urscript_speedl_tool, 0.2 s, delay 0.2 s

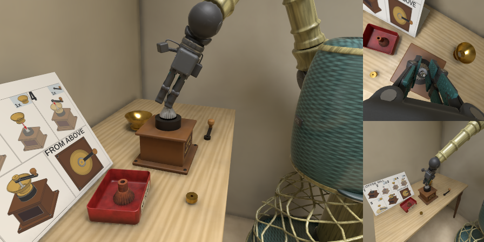R -38 192 623, -42 91 2, 5 0 100, 21. Camera 388, 1 39 92, 100 -3 0

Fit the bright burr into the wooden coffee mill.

speedl(in_tool([-0.011, 0.001, 0.021, 0.00, 0.00, 0.00]), a=5)
rq_move(228)
